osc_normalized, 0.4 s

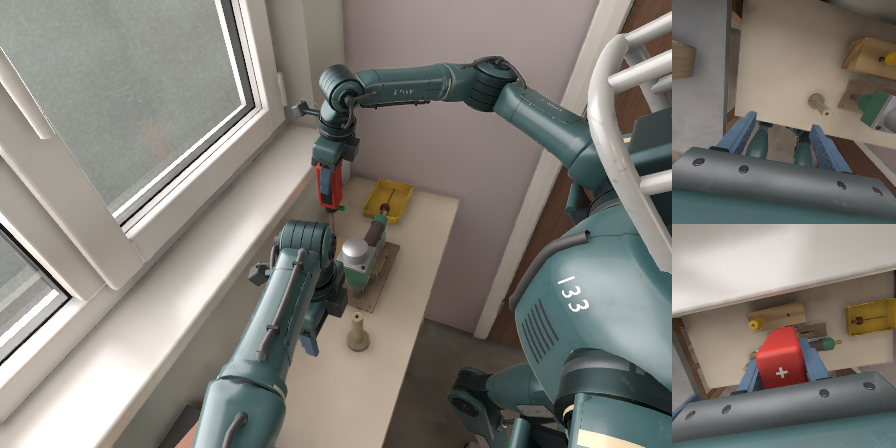R 553 -148 317, 17 3 -98, 14 -99 0, 42. L 419 117 244, 0 0 -100, 11 -99 0, 74. Base. Camera 203 372 817, 39 -59 -71, -87 -50 -7

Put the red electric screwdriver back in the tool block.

[0.158, -0.042, -0.220, 0.000, 0.000, 0.000, 0.42, 0.000, 0.000, 0.000, 0.000, 0.000, 0.000, -0.35, 0.000, 0.000, 0.000]
